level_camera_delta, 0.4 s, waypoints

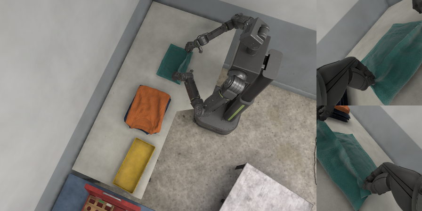R 201 1955 1042, 0 100 0, -99 0 14, 0, tips 16 35 105, 19 46 107, 7 45 105, -10 38 102, -23 39 92. L 94 1955 806, 0 100 0, 82 0 -58, 0, tips 13 -34 104, 18 -42 106, 3 -40 106, -11 -39 102, -23 -40 92. Base. Camera 2825, -3 96 28, 100 3 0

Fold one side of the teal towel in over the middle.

R488520505497502476500t503540473i495472486m497489493r500500500l500500500 L489520505486496480500t506463475i497525486m502513492r500499500l500500500 B500500500
